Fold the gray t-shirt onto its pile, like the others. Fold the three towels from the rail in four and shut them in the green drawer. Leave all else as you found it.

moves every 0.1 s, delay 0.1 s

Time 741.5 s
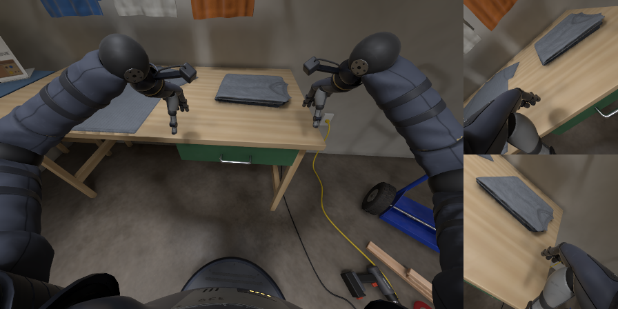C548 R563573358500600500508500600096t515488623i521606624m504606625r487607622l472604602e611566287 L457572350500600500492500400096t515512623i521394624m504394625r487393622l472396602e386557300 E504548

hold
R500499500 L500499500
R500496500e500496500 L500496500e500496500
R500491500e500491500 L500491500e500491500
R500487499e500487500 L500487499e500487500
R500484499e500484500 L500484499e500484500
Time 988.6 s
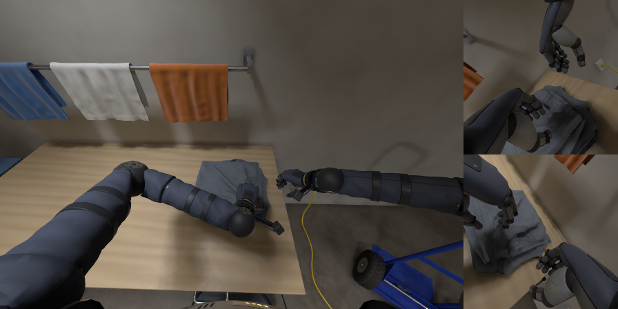C546 R552641333500600500452500588030t515524625i521569625m504570625r487570622l472572609e626559272 L514642324501596528468526409028t515475624i521432625m504431625r488431621l473429609e429585309 E500546

L477485521495499500500e474479501
L477485521495499500500
L478485521495499500500
L478485520495499500500
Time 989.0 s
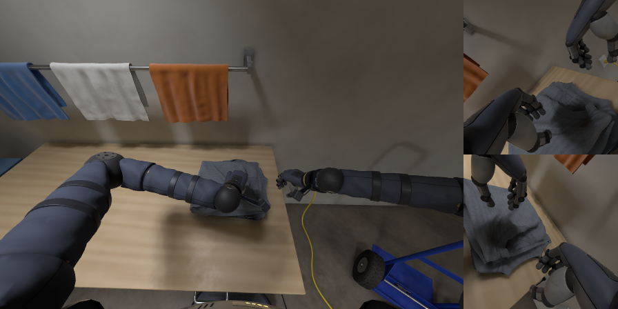C546 R552641333500600500452500588030t515524625i521569625m504570625r487570622l472572609e626559272 L504635333501598520469519407028t515475624i521432625m504431625r488431621l473429609e417577309 E500546

L478486519495499500500
L480487518496499500500
L482488517496499500500e485483497
L484489515496500500500
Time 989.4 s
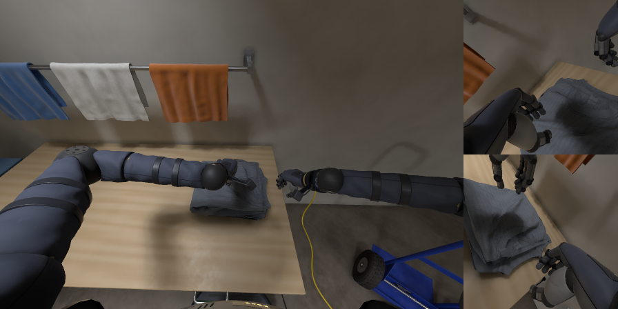C546 R552641333500600500452500588030t515524625i521569625m504570625r487570622l472572609e626559272 L495629341500599513471513405028t515475624i521432625m504431625r488431621l473429609e408570308 E500546

L487490513497500500500
L492494507
hold
hold
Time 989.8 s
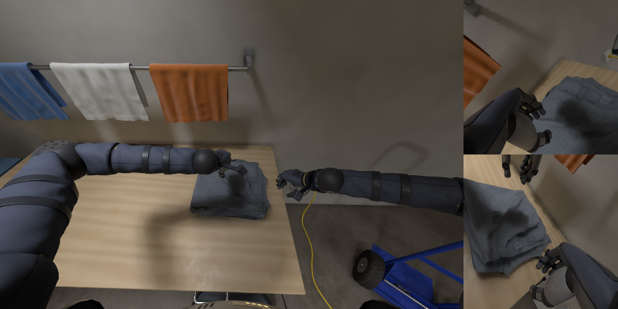C546 R552641333500600500452500588030t515524625i521569625m504570625r487570622l472572609e626559272 L490625346500600509471509405028t515475624i521432625m504431625r488431621l473429609e403565306 E500546

hold
hold
R504497508500499500500t500501500r500498500l501498500 L506500504500503500500t500503500i500497500m500497500r500497500l500497500
R507495517501497500500t500506499i500497500m500499500 L512500508499506501500
R510494522502495500500t500502500i500498500m500498500 L516499512499508501500
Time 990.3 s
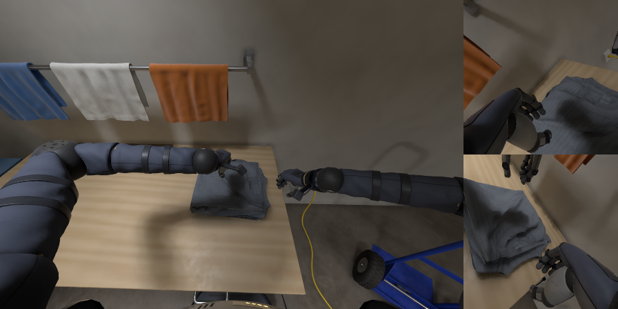C546 R552640334500600500451500587030t515524625i521569625m504570625r487570622l472572609e626559272 L491626347500600509469509405029t515475624i521431625m504431625r488431621l472429609e404565307 E500546

R512493524502495499500t500506498i500496499 L517499513499509500500
R513492527502494499500t500499500i500500499e496487509 L519498514498510500500
R512492529502494500500i500501500e493485511 L520498515498511500500e509497505
R513491531503494500500 L521498516499511500500e519494508
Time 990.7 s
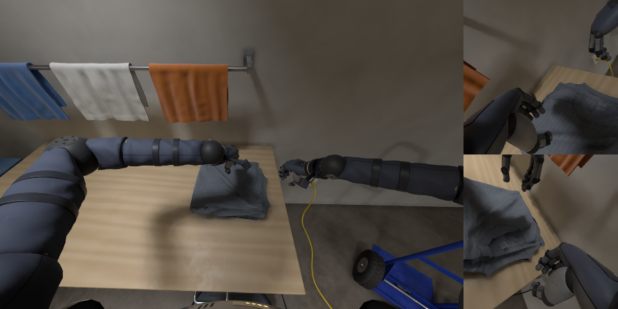C546 R557637344501600503444498583022t515529623i521566625m504568625r487568622l473570609e624555275 L498625352500600506457506410034t515478625i521429625m504428625r487428621l472427609e409564309 E500546

R514490531503493499500 L522499516499511501500
R515490532503493499500 L523498516499512501500
R515491532503493500500 L523499515498512500500
R514491531503493500500 L522498516498511500500
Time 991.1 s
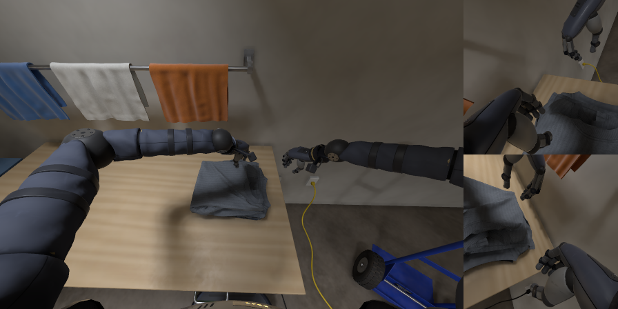C546 R563633358501600507436495577026t515527624i521568625m504568625r487568622l473570609e621550280 L508625359500600504441503419034t515478624i521429625m504428625r487428621l472427609e418562313 E500546

R513492529503494499500 L521498515499511500500
R513492527503494499500 L520498514499511500500
R512492524502494500500 L518498512499510500500
R510493522502495500500 L515498511499508500500
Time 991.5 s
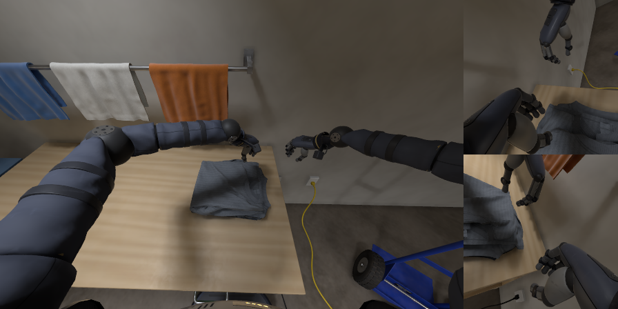C546 R569629372501599511429492570026t515527624i521568625m504568625r487568622l473570609e618554283 L517624366500600501429501430034t515478624i521429625m504428625r487428621l472427609e428562315 E500546

R508495518502496499500 L513499509500507500500
R504497510 L507500506500504500500
L502499502
R500499500
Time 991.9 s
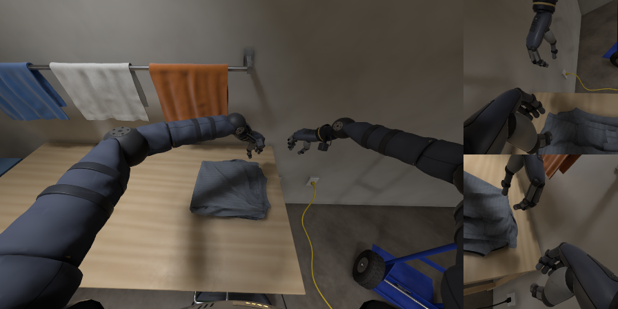C546 R573627379500599513425491566026t515527624i521568625m504568625r487568622l473570609e615558287 L523624370500600500422500438034t515478624i521429625m504428625r487428621l472427609e435563315 E500546

hold
L499501500
R499505500e500503500 L500505500e500501500
R499512500e500510500 L500512500e500508500
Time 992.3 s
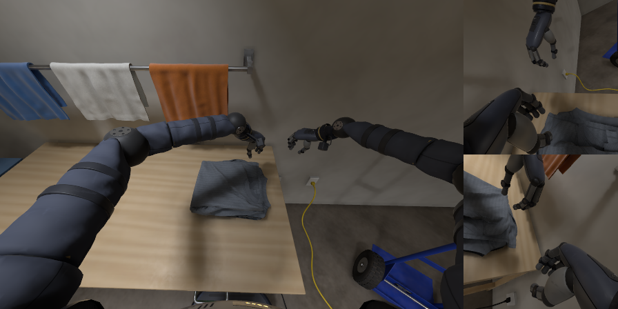C546 R573627379501599514425491566026t515527624i521568625m504568625r487568622l473570609e615558287 L523623370500600500422500438034t515478624i521429625m504428625r487428621l472427609e435563316 E500546

R500519500e500518500 L500518500e500517500
R500524500e500522500 L500524500e500522500
R500525500e499524500 L500525500e500524500
R500523500e500523500 L500523500e500523500
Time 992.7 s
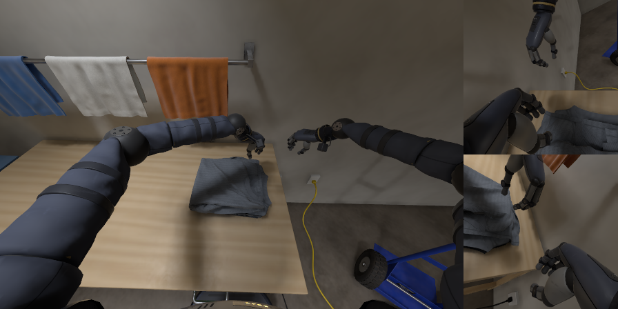C546 R573628379501599514425491566026t515527624i521568625m504568625r487568622l473570609e615558287 L523625370500600500422500437034t515478624i521429625m504428625r487428621l472427609e435563316 E500546

R500521500e500521500 L499521500e500521500
R500519500e500519500 L500519500e500520500
R500520500e500521500 L500521500e500521500
R500521500e500522500 L500521499e500521500
